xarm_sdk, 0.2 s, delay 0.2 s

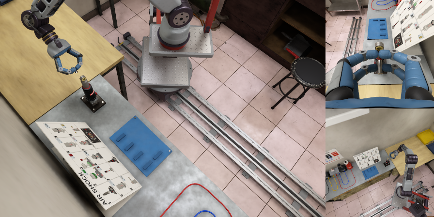R 593 -439 1029, 56 56 -61, 71 -71 0, 0, tips 18 -10 128, 18 6 128, -18 11 130, -18 -12 130. Base. Camera 1178 -111 1907, -43 5 -90, 0 100 6
arm.set_servo_cartesian([592.6, -438.9, 1028.8, -179.8, -52.3, 44.9])
arm.set_gripper_position(0)
arm.move_thumb(18.4, -9.6, 128.4)
arm.move_index(18.4, 5.8, 127.7)
arm.move_middle(-18.4, 11.5, 130.0)
arm.move_ring(-18.4, -11.8, 130.0)
base.move(0.0, 0.0, 0.0)

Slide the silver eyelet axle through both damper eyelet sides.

arm.set_servo_cartesian([612.7, -418.9, 1029.0, -179.8, -52.3, 44.9])
arm.move_thumb(18.4, -8.9, 127.9)
arm.move_index(18.4, 5.5, 127.6)
arm.move_middle(-18.4, 4.9, 127.0)
arm.move_ring(-18.4, -5.2, 127.0)
